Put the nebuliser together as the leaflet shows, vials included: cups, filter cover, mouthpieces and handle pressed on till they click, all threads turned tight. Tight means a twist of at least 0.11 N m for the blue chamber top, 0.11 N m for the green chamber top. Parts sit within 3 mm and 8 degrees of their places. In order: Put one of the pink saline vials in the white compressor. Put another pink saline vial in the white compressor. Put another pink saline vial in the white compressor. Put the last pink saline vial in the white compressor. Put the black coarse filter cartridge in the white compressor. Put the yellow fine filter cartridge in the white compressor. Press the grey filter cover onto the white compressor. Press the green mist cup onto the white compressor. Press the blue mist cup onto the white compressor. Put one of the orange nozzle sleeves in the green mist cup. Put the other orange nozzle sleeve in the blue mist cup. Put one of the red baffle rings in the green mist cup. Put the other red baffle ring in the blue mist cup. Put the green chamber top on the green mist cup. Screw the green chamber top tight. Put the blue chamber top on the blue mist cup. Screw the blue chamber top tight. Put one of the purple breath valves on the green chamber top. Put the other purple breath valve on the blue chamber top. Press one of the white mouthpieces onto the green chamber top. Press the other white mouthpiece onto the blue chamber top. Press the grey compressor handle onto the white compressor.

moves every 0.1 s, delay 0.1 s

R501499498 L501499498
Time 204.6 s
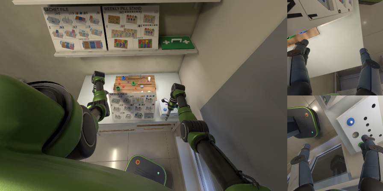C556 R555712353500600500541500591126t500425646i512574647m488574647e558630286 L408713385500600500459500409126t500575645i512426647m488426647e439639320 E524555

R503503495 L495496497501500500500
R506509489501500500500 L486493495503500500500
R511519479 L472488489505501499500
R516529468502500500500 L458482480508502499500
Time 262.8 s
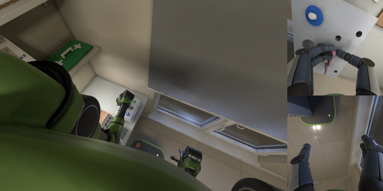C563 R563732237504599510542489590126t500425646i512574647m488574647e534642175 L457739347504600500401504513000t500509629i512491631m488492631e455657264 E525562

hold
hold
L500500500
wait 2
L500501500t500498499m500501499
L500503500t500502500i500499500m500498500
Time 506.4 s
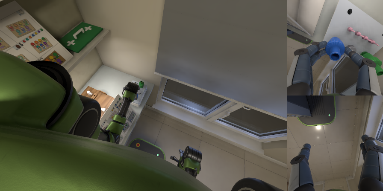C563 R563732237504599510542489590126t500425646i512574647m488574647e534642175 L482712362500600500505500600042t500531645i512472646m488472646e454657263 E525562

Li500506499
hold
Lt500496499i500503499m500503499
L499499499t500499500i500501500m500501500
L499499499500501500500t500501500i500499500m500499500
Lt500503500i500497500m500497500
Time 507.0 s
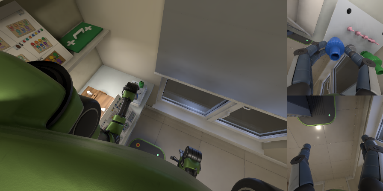C563 R563732237504599510542489590126t500425646i512574647m488574647e534642175 L482712362501600500506500600044t500532646i512471647m488471647e454657263 E525562

L499500499500491500500t500504500i500496500m500496500
L500500499499470500500i500496500
L500500499499451500500i500497500m500497500
L501500500500437500500
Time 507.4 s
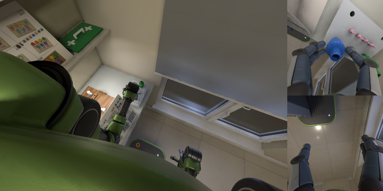C562 R563732237505599510542489590126t500425646i512574647m488574647e535642175 L482712362501600499481501598051t500535646i512467647m488468647e454657265 E525562

L501499501501430501500
L500499501501427501500m500499500
L500498501501426501500
L500498501500425501500
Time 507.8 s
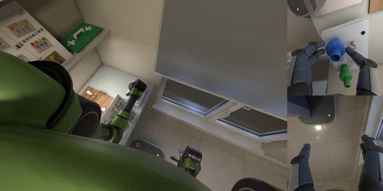C563 R563732237504599510542489590126t500425646i512574647m488574647e534642175 L482712362502600500417501556052t500535646i512466647m488466646e458657274 E525562

L500498501500432502500t500495500i500505500m500505500
L499499500499452502500
L499499499499481501500t500495500i500505500
L499499499499517500500t500496499
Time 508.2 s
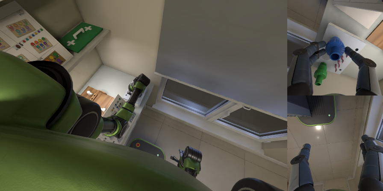C563 R563732237504599510542489590126t500425646i512574647m488574647e534642175 L482712362500600501400500501044t500532646i512470647m488470647e463655283 E525562

L500499499499546500500t500492498i500505499m500505499
L500499498500564500500t500487497i500509498m500509498
L500499498500572500500t500489497m500508498
L500499498501574500500t500489497i500509498m500508498
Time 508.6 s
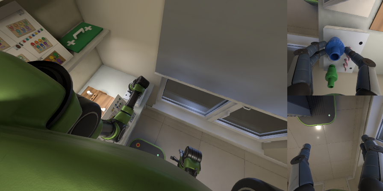C563 R563732237504599510542489590126t500425646i512574647m488574647e534642175 L483712362501600499417501556041t500530645i512472647m488472646e459656275 E525562

L500499498501574500500t500490498i500508499m500507499
L499498498502572500500t500491498i500507499m500506499
L499498499502567500500t500493499i500505499m500504499
L499498499502548499500t500497500i500501500m500501500
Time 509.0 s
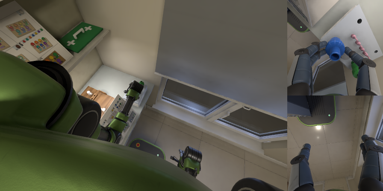C563 R563732237504599510542489590126t500425646i512574647m488574647e534642175 L483712362500600498482502598042t500531645i512472647m488473646e454657265 E525562

L499499499502528499500t500500499i500499500m500499500
Lt500501500i500497500m500497500
L499499499501500500500t500503500i500496500m500496500
L500500499500480500500t500503500i500496500m500496500
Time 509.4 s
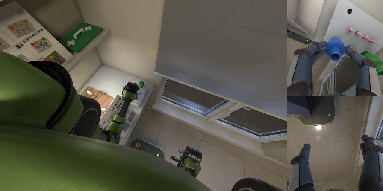C563 R563732237504599510542489590126t500425646i512574647m488574647e534642175 L482712362500600500505500600046t500533645i512470647m488470646e454657263 E525562

L500500499500459500500
L501500500500442500500
L500499501501432500500
L500499502501427501500
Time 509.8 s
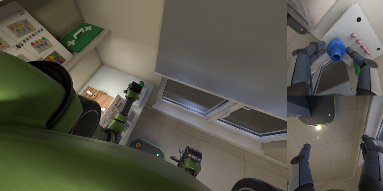C563 R563732237505599510542489590126t500425646i512574647m488574647e534642175 L482713362501600499454501589051t500535645i512467647m488467646e455657268 E525562

L500498502501426501500t500499500i500499500
L500498501500425501500m500499500
L500498501500427501500t500498500i500503500m500502500
L500499500500444501500t500495500i500505500m500505500
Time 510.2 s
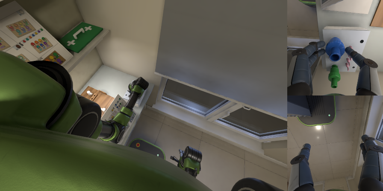C563 R563732237504599510542489590126t500425646i512574647m488574647e534642175 L482713362501600501404501526051t500535645i512467647m488467646e461656279 E525562

hold
L499499499499503501500t500499500i500501500m500501500
L499499499499536501500t500495499i500504499m500503499
L500499498499559500500t500490498i500508498m500507499
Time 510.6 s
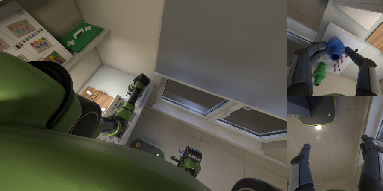C563 R563732237504599510542489590126t500425646i512574647m488574647e534642175 L482712362500600501401500514044t500532645i512470647m488471646e462656282 E525562

L500499498500570500500t500485496i500512497m500510498
L499499498500573500500t500487496i500510497
L499499498501574500500t500487497i500510498m500509498
L499498498501573500500t500488497i500509498m500508498
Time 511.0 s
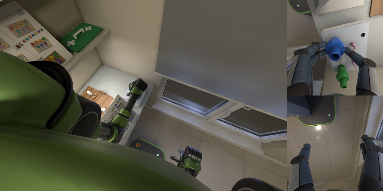C563 R563732237504599510542489590126t500425646i512574647m488574647e534642175 L483713362501600498439502580041t500530645i512472646m488473646e457657271 E525562

L499498498502571500500t500490498i500508498m500507498
L499498499503556499500t500495499i500504499m500503499
L499498499503535499500t500499500i500499500m500499500
Lt500501500i500498500m500498500
